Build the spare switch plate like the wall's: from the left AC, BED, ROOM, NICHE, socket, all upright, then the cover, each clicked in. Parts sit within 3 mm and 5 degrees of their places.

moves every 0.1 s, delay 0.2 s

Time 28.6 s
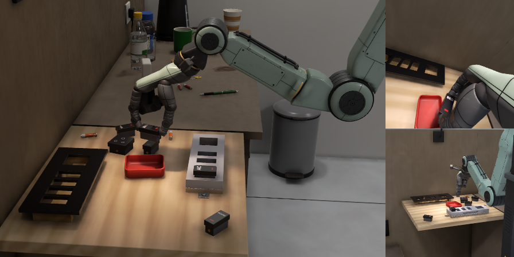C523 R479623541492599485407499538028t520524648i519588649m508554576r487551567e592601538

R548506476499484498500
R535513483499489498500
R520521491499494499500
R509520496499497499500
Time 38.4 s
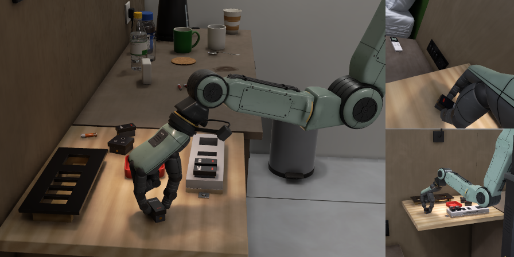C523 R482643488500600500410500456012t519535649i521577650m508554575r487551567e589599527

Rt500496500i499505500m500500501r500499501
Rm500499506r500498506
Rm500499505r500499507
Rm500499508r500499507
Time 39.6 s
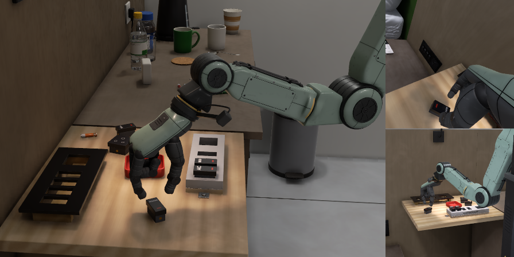C523 R482632488500600500405500469025t519526649i520587650m508553588r487549579e589599526

R500498500500534500500i500507500
R500500500501535500500
R500500499501534500500
R500500499501534499500
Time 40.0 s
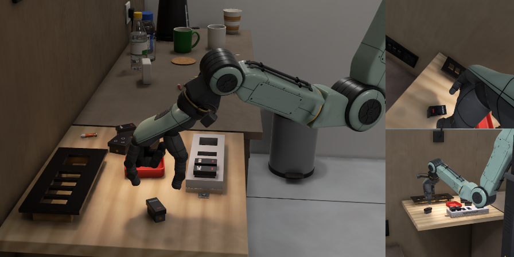C523 R483629488500600499402500519043t519514649i519598650m508553590r487549579e589598521

R499500500501535499500
R499502500500534500500
R500504500500532500500
R500509500501527499500
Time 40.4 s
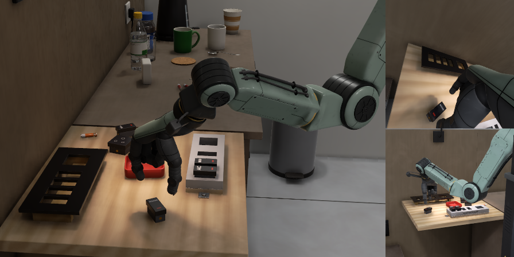C523 R482629488500600499425500566044t519513649i519599650m508553590r487549579e582594513

R500517500501519499500
R500518500500511499500
R500512500500504500500
R500506500
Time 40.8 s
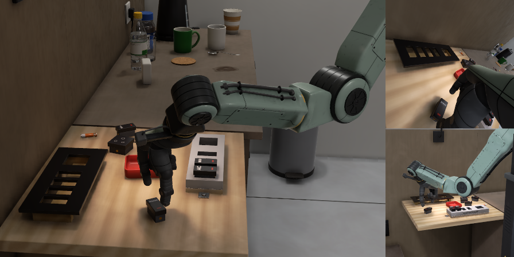C523 R483635488500600500455500589044t519513649i519599650m508553590r487549579e574587506

hold
hold
hold
R500502500
R500505500
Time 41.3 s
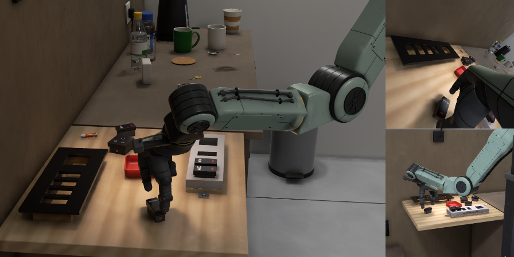C523 R482637488500600500455500590044t519513649i519599650m508553590r487549579e574587506

R501510500500499500500
R500513500t500504500i500498500
R500511500t500508500i500494500
R500506500500500500500t500510500i500491500
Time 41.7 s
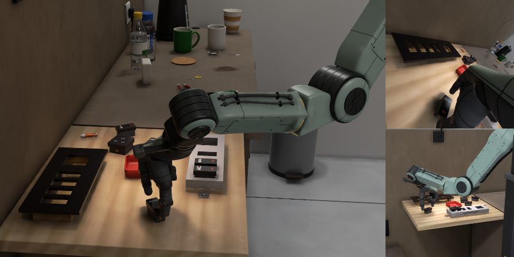C523 R483640488500600500455500589043t519513649i519599650m508553590r487549579e574587506

R500502500t500504500i500490500
Rt500503500i500495500
Rt500499500i501500500
Rt501510499i501492499m500500498r500500499
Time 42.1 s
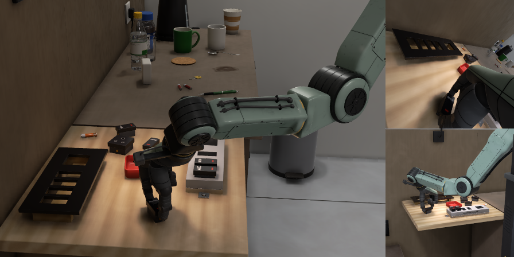C523 R483643488500600500455500589031t519521649i519590650m508553590r487549579e574587506

Rt502519497i502482497m500499496r500500496
Rt502525495i503476495
Rm500500496r500500496
Rt502526494i503474494m500500496r500500497
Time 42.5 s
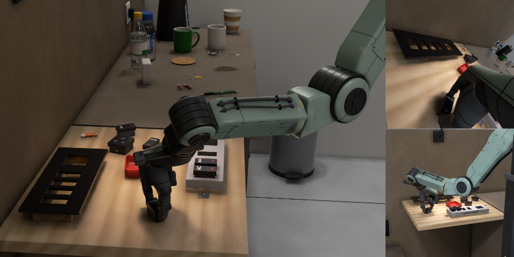C523 R483643488500600500455500589028t519523649i520589650m508552587r487549577e574587506

R500499500m500500496r500500497
R500494500m500500496r500501497
R500486501
R502472504500497500500i504475494m500500496r500501497
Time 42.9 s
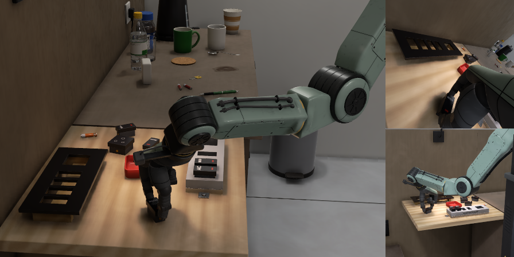C523 R483642488500600500455500589027t519524649i519588650m508552582r487549572e574587506

R505462509500494500500
R510467517500489500500m500501497r500501497
R515478526500485499500
R517486531500482499500
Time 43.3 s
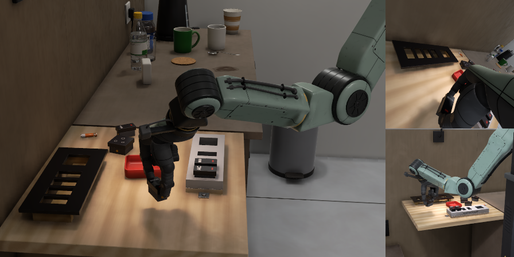C523 R484629490499600500448500586028t519524649i520588650m508552577r487550569e576589508

R520493536500478500500
R523498541501475500500
R525500544501474500500
R526500545500473500500
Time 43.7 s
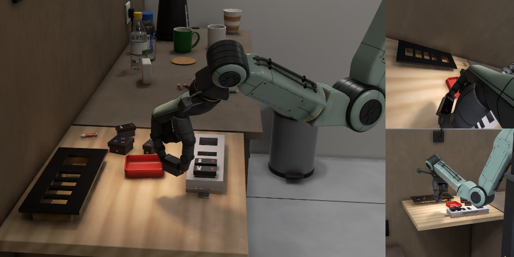C523 R492624505500600500425500566028t519524649i520588650m508553576r487551567e588598519

R526501544500473500500
R523502541500475500500
R521505538500477500500
R517512529501483500500
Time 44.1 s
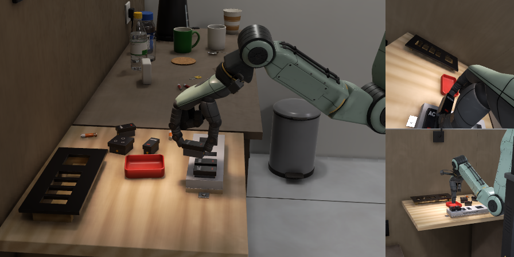C523 R503624525500600500404500530028t519524649i520588650m508553576r487551567e607605532

R511519518501490500500
R505518508500495500500
R501513502
R500507500501500499500
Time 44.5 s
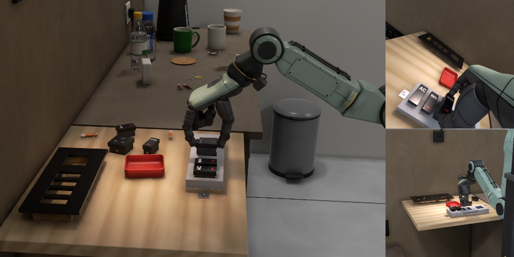C523 R510630536500600500400500507028t519524649i520588650m508553576r487551567e618606536

R500502500
R500500500500500500500
hold
hold
R499501502495500498500
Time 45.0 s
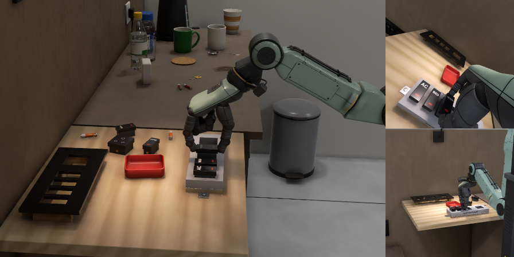C523 R510632536500600500400500506028t519524649i520588650m508553576r487551567e620606536

R498502505488500496500
R499504505489500496500
R499504502495500498500
R499503501499500500500
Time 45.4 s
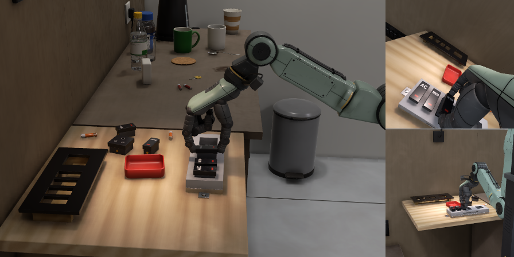C523 R509633537504599489400505506028t519524649i520588650m508553576r487551567e618606537

R498501502501500501500
R499501500505500502500
R501502497509501504500
R501503496509501504500
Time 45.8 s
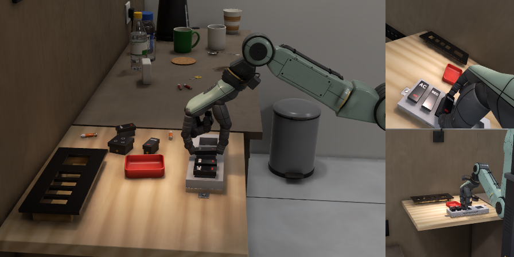C523 R509634537504599488400505506028t519523649i520588650m508553576r487551567e617606537

R502504496506500503500
R501503498
R500502499
hold
